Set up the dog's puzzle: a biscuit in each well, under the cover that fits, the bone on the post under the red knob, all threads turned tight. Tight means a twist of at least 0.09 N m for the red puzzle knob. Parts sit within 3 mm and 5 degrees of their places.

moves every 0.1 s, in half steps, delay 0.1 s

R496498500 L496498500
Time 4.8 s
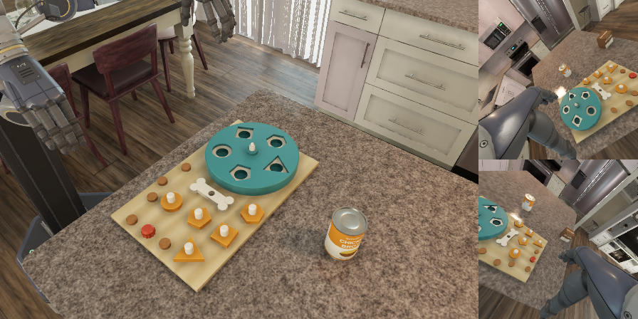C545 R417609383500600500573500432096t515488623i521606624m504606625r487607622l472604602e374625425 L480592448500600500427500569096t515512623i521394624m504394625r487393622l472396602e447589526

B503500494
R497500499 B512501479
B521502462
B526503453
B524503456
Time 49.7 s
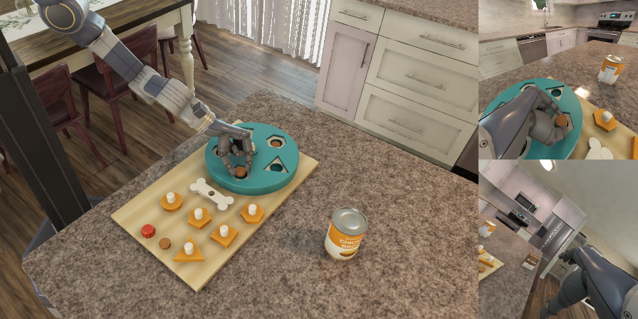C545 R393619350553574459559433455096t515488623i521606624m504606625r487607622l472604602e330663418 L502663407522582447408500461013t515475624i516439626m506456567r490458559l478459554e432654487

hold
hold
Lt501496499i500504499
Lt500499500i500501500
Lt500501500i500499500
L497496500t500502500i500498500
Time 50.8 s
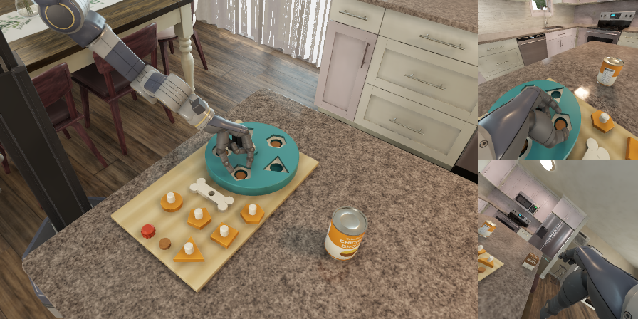C545 R393619350553574459559433455096t515488623i521606624m504606625r487607622l472604602e330663418 L501659406522582447408500461022t515480624i516431626m506456568r490459560l478460555e433653486

L445484441499504498500m500500502r500500504l501501503e517490471
L434490430499504498500m500500502e514492460
L430496426500504500500m500500502r500500502e512492452
L429500424500506500500i500501500m500500502l500500501e511492447
L429504424500506500500m500500502e509490444
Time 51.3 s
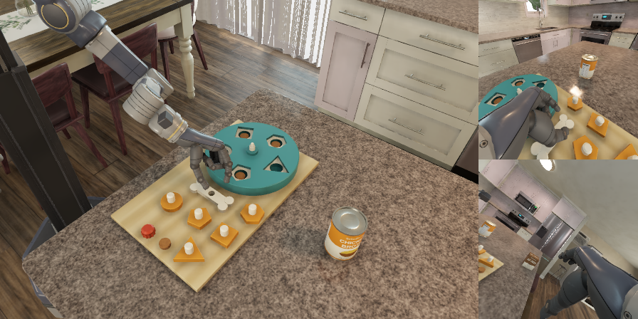C545 R393619350553574459559433455096t515488623i521606624m504606625r487607622l472604602e330663418 L485657388520582446406500465021t515478624i515428625m506456571r490460565l479462558e437651477

L430506426500504500500m500500502l500499501e505488442
L430510426500504500500m500500502e501488440
L432514429500506500500e496488441
L437518435500506500500e493490447
L449524446m500500501e491494456
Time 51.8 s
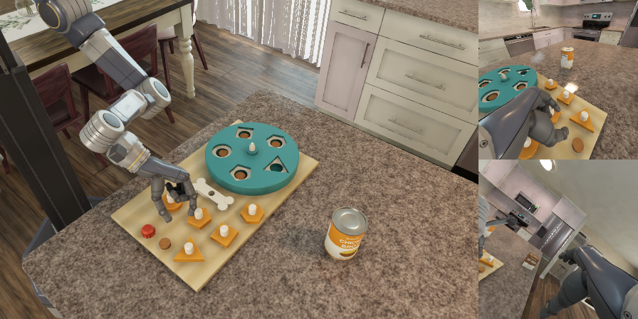C545 R393619350553574459559433455096t515488623i521606624m504606625r487607622l472604602e330663418 L466660367518582446405500469021t515478624i515429625m506456574r490460566l479461559e438648461

L461528462e489498470
L478524479500502500500
L489518493
L494510499
hold
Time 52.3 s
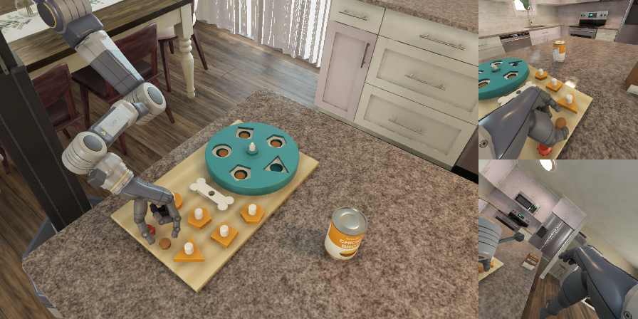C545 R393619350553574459559433455096t515488623i521606624m504606625r487607622l472604602e330663418 L459666360517582446404500471020t515478624i515429625m507456574r490460566l479461559e435647454

hold
hold
hold
L501498502
hold
L500498503
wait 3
L498506501
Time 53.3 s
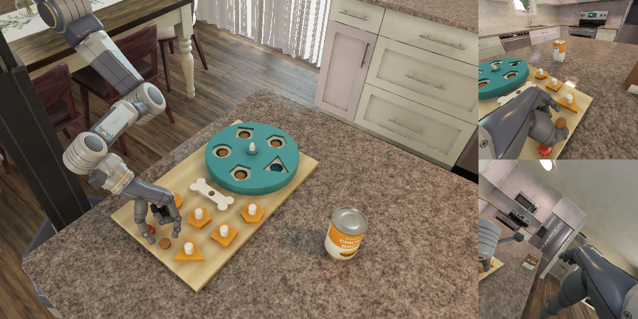C545 R393619350553574459559433455096t515488623i521606624m504606625r487607622l472604602e330663418 L459666360517582446404500471020t515478624i515429625m507456574r490460566l479461559e435648454

L498514501
L498518501
L498518501498500501500
L498514501
L498508501
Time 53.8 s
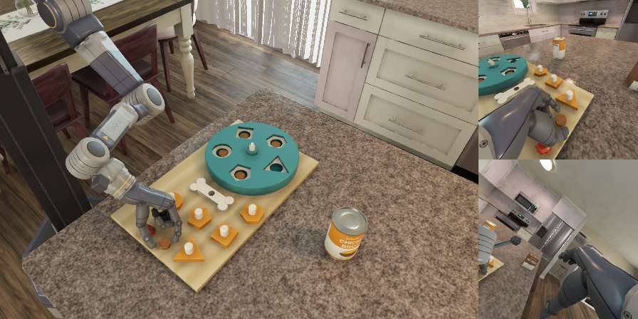C545 R393619350553574459559433455096t515488623i521606624m504606625r487607622l472604602e330663418 L459671360516582445404500471020t515478624i515429625m507456574r490460566l479461559e434649455

hold
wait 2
Lt499495500i500504500
hold
Li500504500
L498502501t499495500i500505500
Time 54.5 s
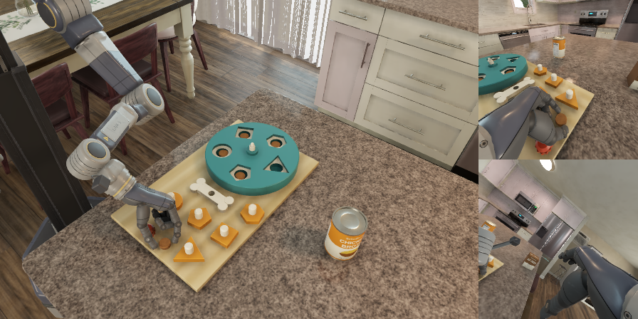C545 R393619350553574459559433455096t515488623i521606624m504606625r487607622l472604602e330663418 L459671360516582445404500471016t516475624i515431625m507456574r490460566l479461559e434649455

Lt499495500
L498502501502502499500t499495500i500505500
Lt499499500i500501500
L498502501500500500500t499495498i500506498m500500499
Lt499491497i501510497m500500497r500500497l500500497
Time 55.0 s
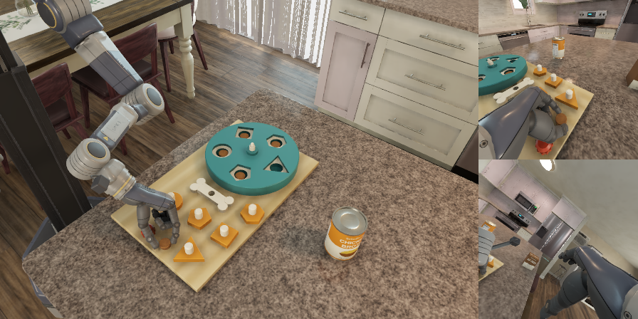C545 R393619350553574459559433455096t515488623i521606624m504606625r487607622l472604602e330663418 L459671360516582445404500472012t516472625i515434626m507456574r490460566l479461559e434649455

Lt500488497i502512497l501500497
L498498501t500488497i502510497m500500497r500500497
L500490503m500500497r500500497l501499498
L501478504t500490498i501508498m500500497l500500498
L505466506t500494499i500505499m500500497r500500497l500500498
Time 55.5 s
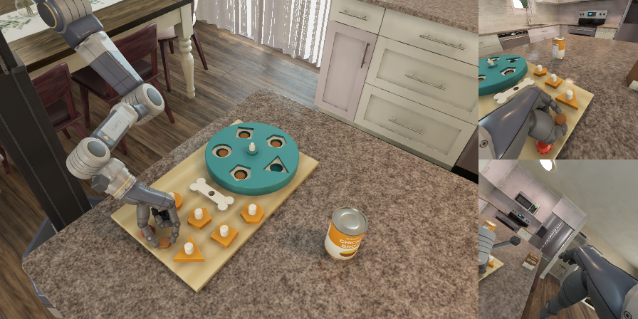C545 R393619350553574459559433455096t515488623i521606624m504606625r487607622l472604602e330663418 L459670360516582445404500472011t515471624i516435625m507456570r490460562l479460556e434649455

L521454519t501495499i500504499m500500497r500500497l500500498e519488508
L538448534m500500497r500499498e525488521
L557454549m500500499l500499499e522494536
L572466560e518500547
L578478565e513504554
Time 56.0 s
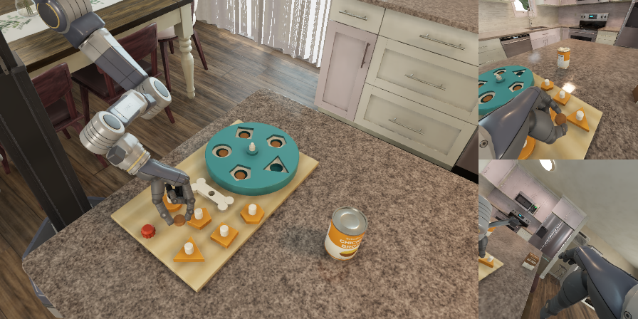C545 R393619350553574459559433455096t515488623i521606624m504606625r487607622l472604602e330663418 L470658368516582445404500472011t515472624i515435625m507456566r490459559l479460553e439647460

L578486565e510504554
L578490565e506504552
L578494565e503502549
L580496567e502500547
L580498567e503498542
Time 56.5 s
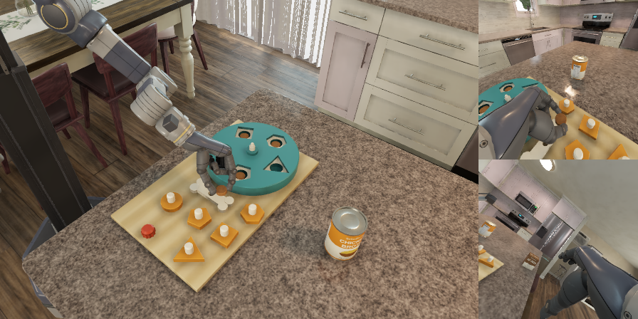C545 R393619350553574459559433455096t515488623i521606624m504606625r487607622l472604602e330663418 L493655387516582445404500472011t515472624i515434625m507456566r490459559l479459553e441648475

L578500565e503496539
L578502565e505492535
L578506565e505492532
L574508564e507490528
L563512552e505492522
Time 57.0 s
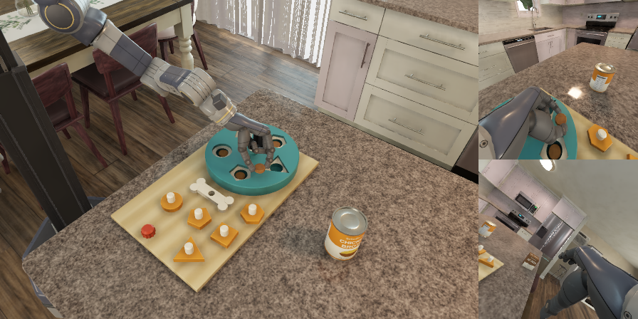C545 R393619350553574459559433455096t515488623i521606624m504606625r487607622l472604602e330663418 L515657405516582445404500472011t515472624i515434625m507456566r490459559l479459553e442647486

L548516541e504494515
L527518524
L510518512
L501516504
L498510501500498500500
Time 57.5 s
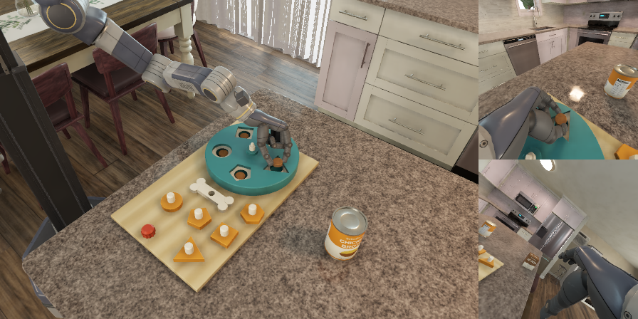C545 R393619350553574459559433455096t515488623i521606624m504606625r487607622l472604602e330663418 L525662413516582445404500472011t515471624i515434625m507456566r490459559l479459553e442646490

hold
hold
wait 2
L496498498
hold
hold
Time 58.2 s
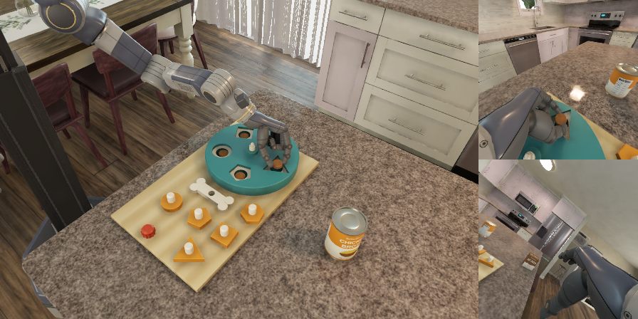C545 R393619350553574459559433455096t515488623i521606624m504606625r487607622l472604602e330663418 L525663413517582445404500471011t515472624i515435625m507456566r490459559l479459553e441647490

hold
L494500499
hold
L494500499
Lt501495499l500500501
Lr500500501
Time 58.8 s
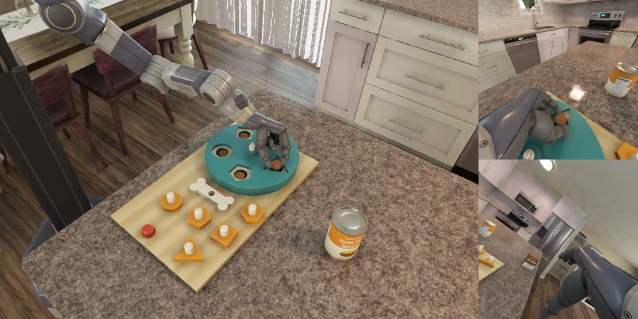C545 R393619350553574459559433455096t515488623i521606624m504606625r487607622l472604602e330663418 L525663412516582445404500471011t515472624i515435625m507456566r490459559l479459553e441647489

hold
hold
L498496501502502499500
L498494501
hold
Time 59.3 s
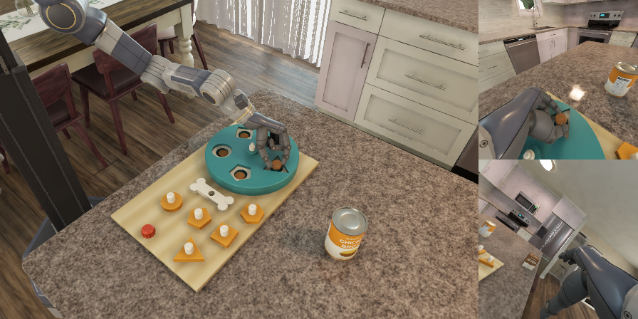C545 R393619350553574459559433455096t515488623i521606624m504606625r487607622l472604602e330663418 L525663412516582445404500472011t516472624i515435625m507456566r490459560l478459554e441647490

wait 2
Lt500497500i500502500
Lt499500500i500501500
L497498500499500498500t500502500i500499500
L497496500t500503500i500497500
L497488500t501504500i500496500
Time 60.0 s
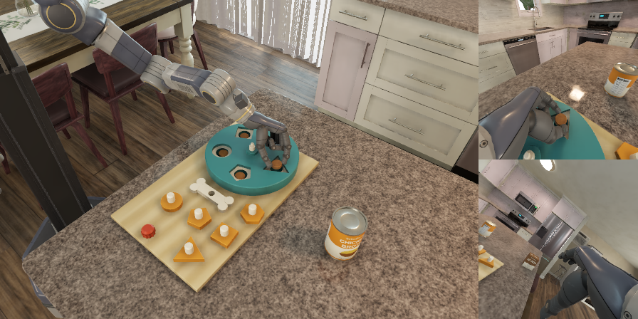C545 R393619350553574459559433455096t515488623i521606624m504606625r487607622l472604602e330663418 L525663412517582445404501472014t515473625i515433625m507456566r490459560l478459554e441647490

L494478502t500506500i500494500m500500502r500500502l500500501
L483466508502502496500m500501505r500501503l501501503
L470458517505502491500m500500506r500502503l500501504
L443464528509504485500r500501503l501502503e467520526
L420476541512506480500m499500503l500500502e438536535
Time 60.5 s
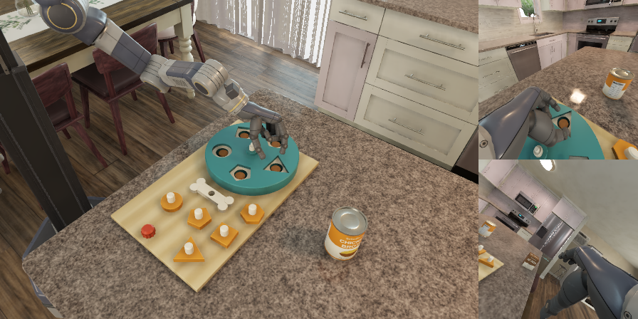C545 R393619350553574459559433455096t515488623i521606624m504606625r487607622l472604602e330663418 L520655415520582447404506473022t515479625i515427625m507456572r490460563l479460557e440647491

L408490548512506477500r500500502l500500502e410550529
L407504547512506477500e386556517
L420522538511508478500m500500501r500500502
L440538528511506481500
L466540512507504489500e384534445
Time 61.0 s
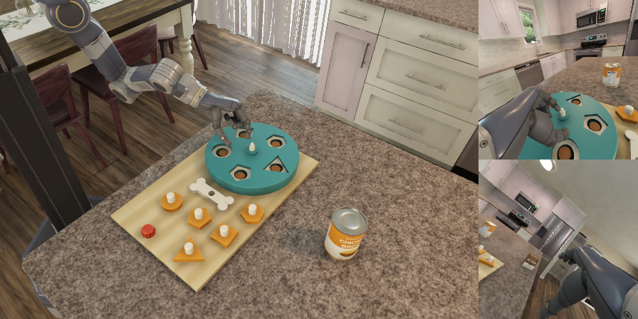C545 R393619350553574459559433455096t515488623i521606624m504606625r487607622l472604602e330663418 L498657427535582455406529481023t515480625i515427625m506457574r490460566l478461560e412661496

L486532501503502495500e425518445
L496526501e456508461
L498516501e477502478
L496506501e487500487
Le492500491
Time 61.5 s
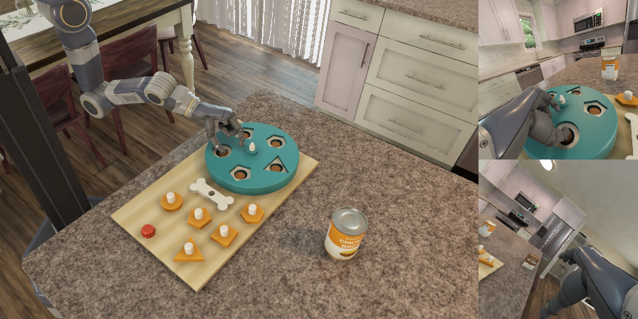C545 R393619350553574459559433455096t515488623i521606624m504606625r487607622l472604602e330663418 L496663428538582456407533482022t516479625i515427625m506457574r490460566l478461560e392666484

L494502499t499502500
L493502498
Lt498503500
hold
hold
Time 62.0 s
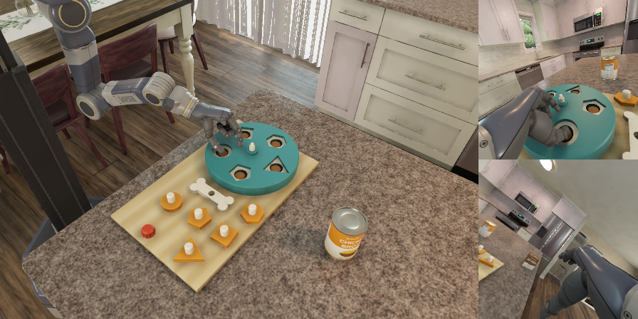C545 R393619350553574459559433455096t515488623i521606624m504606625r487607622l472604602e330663418 L495664428538582456407533482021t516478624i515427625m506457574r490460566l478461560e390666482

Lt498504500
L497496500t499499500i500502500
L497490500t500490498i501511498m500500498r500499498l501500498
L499478498t501479495i502521495m500500497r500500497l501500497
L496464495498500501500t502472491i503526491m500500497
L490460478495500504500t499507502i499494502m500500502r500500502l500500501
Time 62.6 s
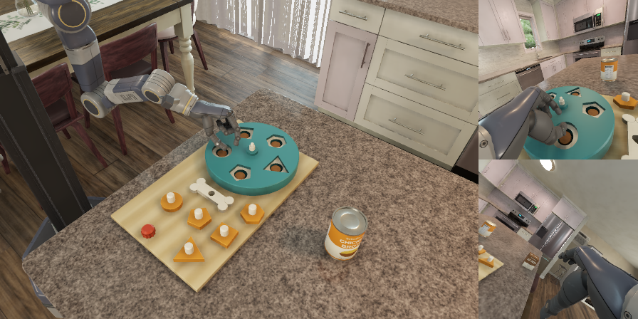C545 R393619350553574459559433455096t515488623i521606624m504606625r487607622l472604602e330663418 L495660427537582456407533482001t516465621i517442622m506457572r491460564l479461558e393666484

L480464447489502509500m500500502r500500502
L472476420486502514500m500500502
L467490408484502515500m500500501l500500501
L466500404483502517500t500502500
L465506402483502517500
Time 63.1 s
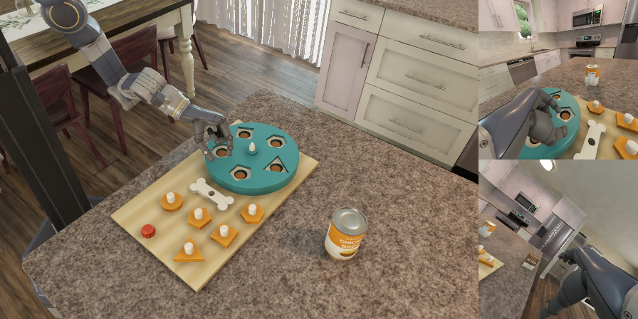C545 R393619350553574459559433455096t515488623i521606624m504606625r487607622l472604602e330663418 L488654408528580446404520480017t515476624i515431626m506457574r491460566l479461559e413662489

L466510404484504515500e553484467
L466512407483504514500e546484465
L469514417484502513500e534486465
L475514433489502512500
L481514454492502509500
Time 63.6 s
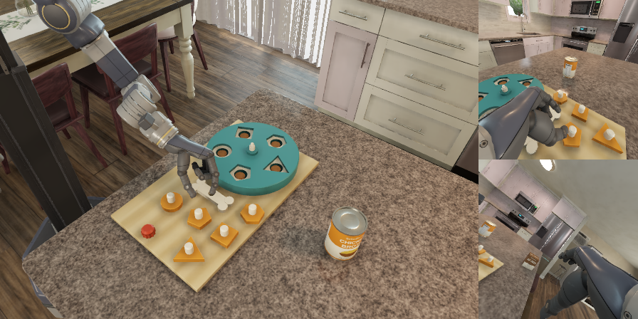C545 R393619350553574459559433455096t515488623i521606624m504606625r487607622l472604602e330663418 L479658382515574434402503481017t515476624i515431626m506457574r491460566l479461559e426658480

L489512473495500504500
L493508488
hold
L497500500
hold
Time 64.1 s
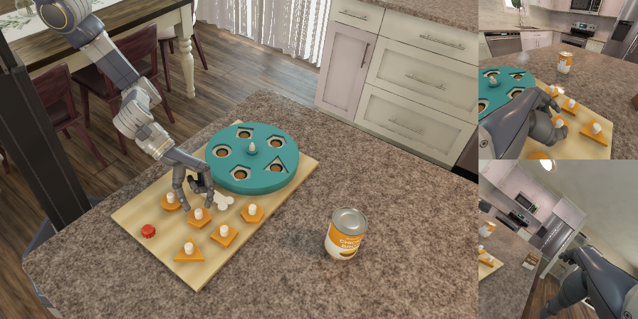C545 R393619350553574459559433455096t515488623i521606624m504606625r487607622l472604602e330663418 L477660376513573432402500481017t515476624i515431626m506457574r491460566l479461559e428657476

hold
L498508501
L497516503
L497520503
L498520501
L498516501
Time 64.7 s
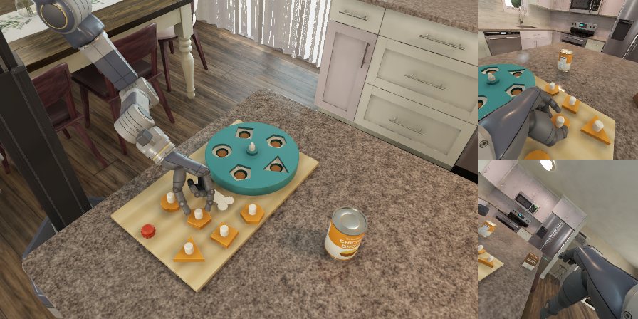C545 R393619350553574459559433455096t515488623i521606624m504606625r487607622l472604602e330663418 L477664377513573432402500481017t515476624i515431626m506457574r491460566l479461559e426658477

L498508501
L498504501
hold
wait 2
Lt500495500i500505500
hold
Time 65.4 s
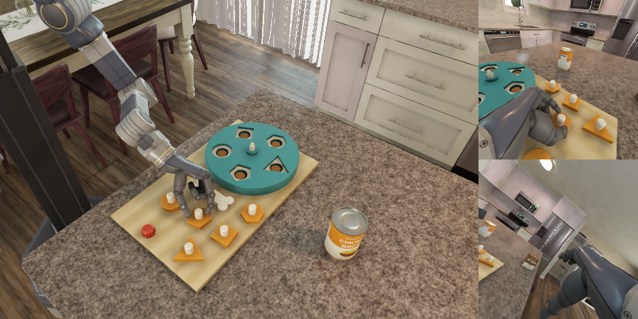C545 R393619350553574459559433455096t515488623i521606624m504606625r487607622l472604602e330663418 L477666377513573432402500481017t515476624i515431626m506457574r491460566l479461559e424659477

Lt500495500i500506500
L498498501499502498500t500496500i500506500
Lt500496500i500506500
Li501506500
L498494501t500499500i501503499
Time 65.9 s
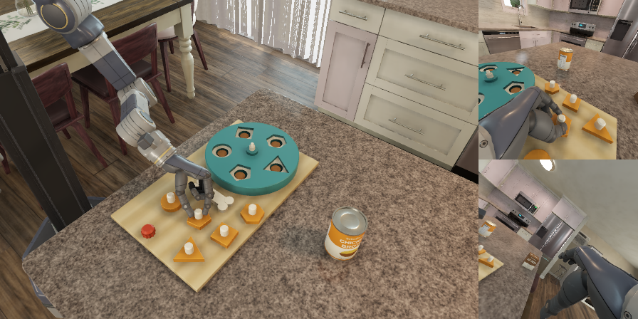C545 R393619350553574459559433455096t515488623i521606624m504606625r487607622l472604602e330663418 L477666377513572432402501482007t515470624i515439626m506457574r491460566l479461559e424659477

L498488501t500494498i501507497m500500498r499499499l500500499
L498478501500498500500t501490497i501510496m500500497r500500497l500500497
L499468506500494500500t501488496i501511496l501500497e521490491
L506460513500484500500m500500497r500500497e526486487
L514458524500474500500m500500497r500500497l501499498
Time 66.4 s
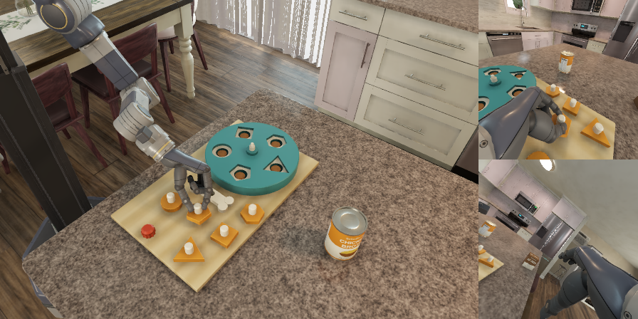C545 R393619350553574459559433455096t515488623i521606624m504606625r487607622l472604602e330663418 L478661378515572433402500478005t515469624i516441625m506457572r490460563l479461557e426658476

L524462537500470500500m500500497l500500498
L532472546500466500500m500500497r500500497l500500498
L536484551500466500500m500500497r500500497l500500498
L540494553500466500500
L540498553500464500500m500500497r500499498l500499498e510494497
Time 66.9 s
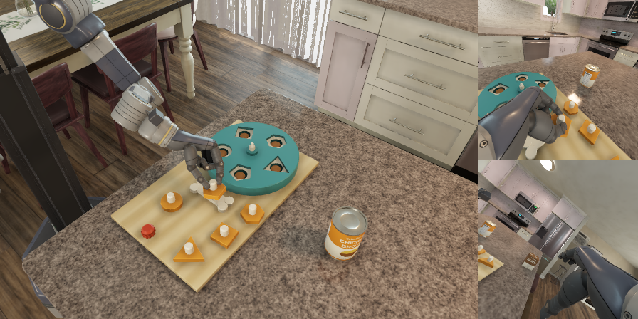C545 R393619350553574459559433455096t515488623i521606624m504606625r487607622l472604602e330663418 L487654389535572440414500450005t515469624i516441625m506456567r491460559l479460554e430656473

L537502552500464500500e513492497
L536504551500468500500
L535504546502470499500t502489497m500499498r499499499l500499499
L527506537502476499500
L520508528500482500500
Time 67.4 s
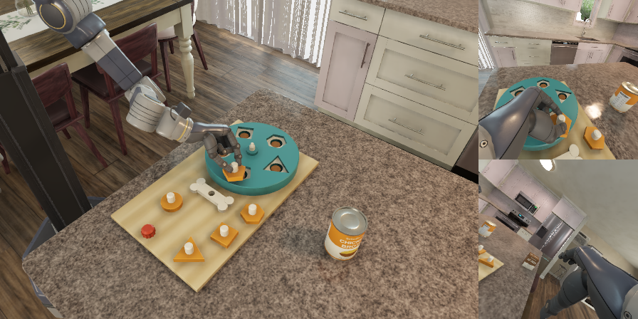C545 R393619350553574459559433455096t515488623i521606624m504606625r487607622l472604602e330663418 L498655403552572454433500426006t515469624i516441625m507456564r490459557l478459552e432655472

L512510518500488500500r500499499
L505510509
L499506506
hold
hold
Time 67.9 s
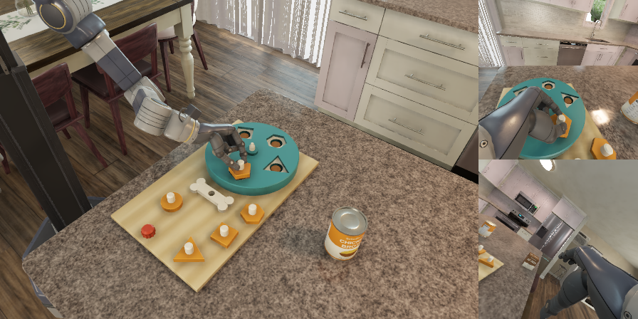C545 R393619350553574459559433455096t515488623i521606624m504606625r487607622l472604602e330663418 L501657407555572458439500421006t515469624i516441625m507455563r490458556l478458551e431655473

hold
L500498500498498501500
L500500500498496501500
L498506501500496500500
L498510501
L497510500
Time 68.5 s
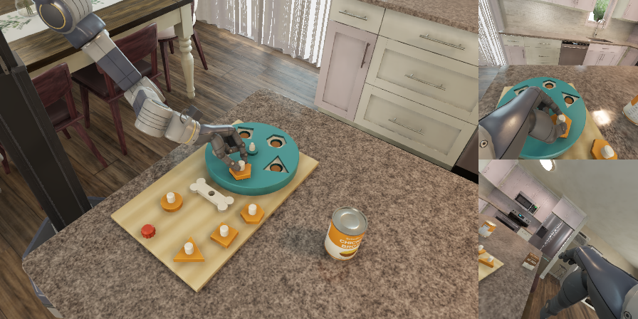C545 R393619350553574459559433455096t515488623i521606624m504606625r487607622l472604602e330663418 L502659407555572459440500420006t515469624i516441625m507455563r490458556l478458551e431655472

L497508500
hold
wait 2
Lt501494499i501505499
Lt501500500i500501500
Lt500502500i500499500
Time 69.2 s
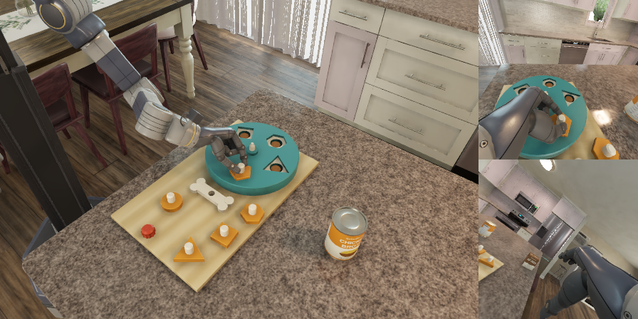C545 R393619350553574459559433455096t515488623i521606624m504606625r487607622l472604602e330663418 L502660407555572459440500420006t515469624i516440626m507455563r490458556l478458551e430655472

Lt500503500i500498500
L498492501t500504500i500496500
L498484501t500506500i499492500m500500502r500501502l500501502
L497472497t500503500m500501505l500501504
L498466488500498500500m500501504r500501506l500501503
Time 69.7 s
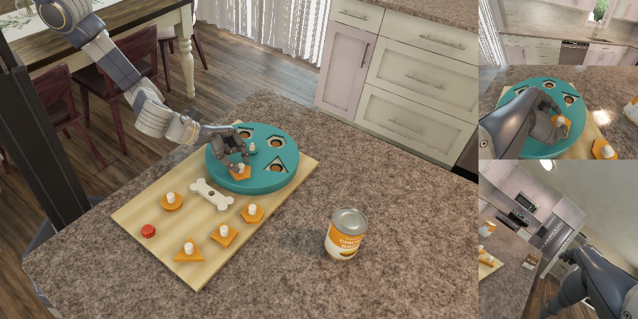C545 R393619350553574459559433455096t515488623i521606624m504606625r487607622l472604602e330663418 L502658407555572459440499420015t515475624i515434626m507455564r490459557l478459552e431655472

L506474459499490498500i500498500m500501507r500501504l501502503e539468459
L514490428499484498500l501502503
L517506412500482497500t500501500m500500505r500500502l501501503
L515516411500482497500r500500502
L511520424499486498500m500500502r500500502l500500502
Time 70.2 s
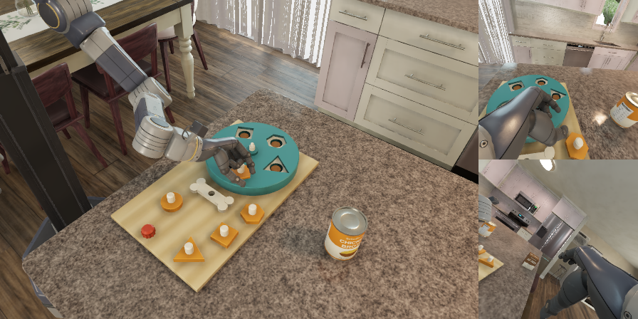C545 R393619350553574459559433455096t515488623i521606624m504606625r487607622l472604602e330663418 L505655390561571465450500413017t515475624i515430626m507457573r490460563l479461557e439646457

L508520443499488498500r500500502
L505518468r500500502
L502514486500498500500r500500502
L500508497
hold
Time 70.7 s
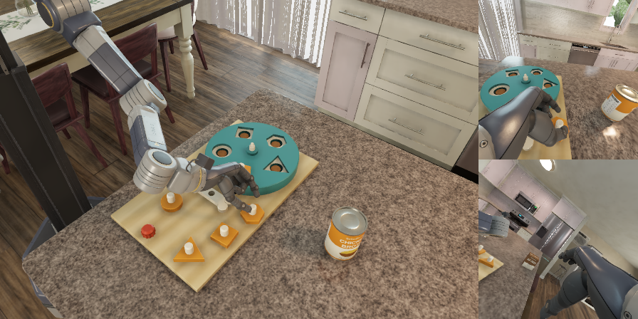C545 R393619350553574459559433455096t515488623i521606624m504606625r487607622l472604602e330663418 L508660379564571470457500409017t515476624i515430626m507457574r490460566l478461559e439637442

hold
L498506501
L498516501499500498500
L497522503
L497520503
L497514500
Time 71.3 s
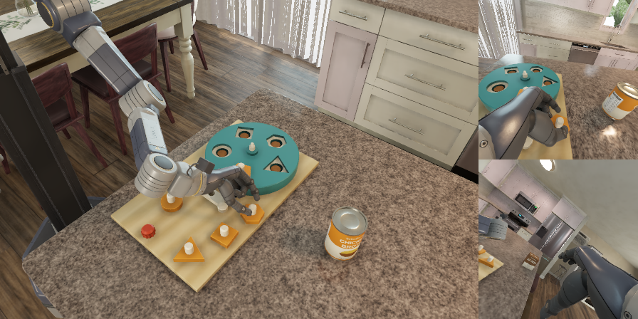C545 R393619350553574459559433455096t515488623i521606624m504606625r487607622l472604602e330663418 L508664379564570470457500410017t515476624i515430626m507457574r490460566l478461559e438638442

L497508500
hold
hold
L500498503
hold
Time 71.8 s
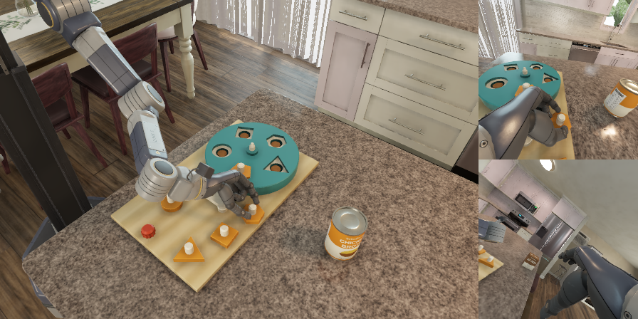C545 R393619350553574459559433455096t515488623i521606624m504606625r487607622l472604602e330663418 L507666379564570470457500410017t515476624i515430626m507457574r490460566l478461559e438639442

hold
hold
Lt500496500i500506500
hold
Li500506500
Lt500496501i501506500
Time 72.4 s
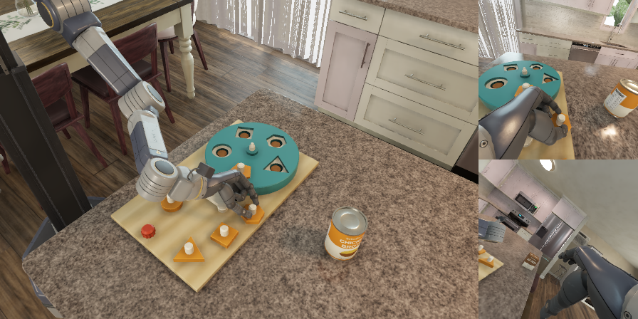C545 R393619350553574459559433455096t515488623i521606624m504606625r487607622l472604602e330663418 L508666379564570470457500410012t515473624i515435626m507457574r490460566l478461559e438639442

Lt500497500i501506500
Lt500496500i501506500
L497494500i500503500
L498486501t500495499i500505498
L498474504t501491497i501509496m500500497r500500497l501499498
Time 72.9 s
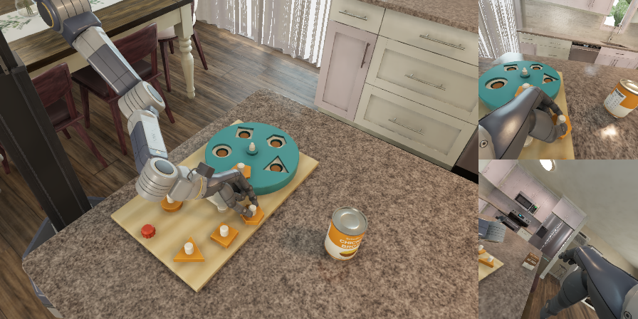C545 R393619350553574459559433455096t515488623i521606624m504606625r487607622l472604602e330663418 L508666379564570470457500410007t515470625i516440626m507457574r490460566l478461559e438639442

L499462508500502500500t501487496i502512495e515492509
L506444526500508500500m500500497r500500497l501499497
L515434547500512500500m500500497r500500497
L522448575500514500500m500500497r500500497l500500498
L530466594500516500500m500500497r500500497l500500498
